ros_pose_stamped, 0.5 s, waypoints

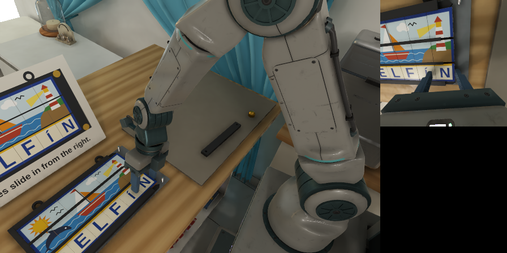R 443 81 26, 2 17 -98, -13 -98 -17, 57. Camera 189 395 626, 29 -66 -70, -87 -48 9
pose: {position: {x: 0.4430, y: 0.0808, z: 0.0256}, orientation: {x: -0.994, y: 0.064, z: -0.006, w: 0.087}}
gripper: {position: 0.0571}

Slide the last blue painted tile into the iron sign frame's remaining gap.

pose: {position: {x: 0.4433, y: 0.0804, z: 0.0366}, orientation: {x: -0.994, y: 0.064, z: -0.007, w: 0.087}}
gripper: {position: 0.0569}
